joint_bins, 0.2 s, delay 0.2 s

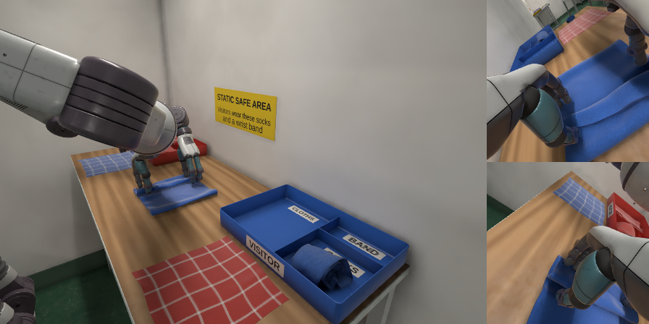R joints 72 38 -98 103 81 -42 -29, 510 2 34, 0 -6 -100, 0 100 -6, 53, tips 21 22 153, 30 95 155, 6 94 154. L joints 48 18 -45 71 75 -73 -62, 689 -10 33, -1 -7 -100, 0 100 -7, 52, tips 22 -22 153, 30 -94 154, 6 -95 154. Torso joints 570. Base. Camera 282 -935 477, 55 75 -36, 81 -59 1

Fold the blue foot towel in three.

129 132 126 128 132 128 123 112 128 128 128 128 128 128 128 128 128 128 125 127 126 126 129 129 112 128 128 128 128 128 128 128 128 128 129 128 128 128
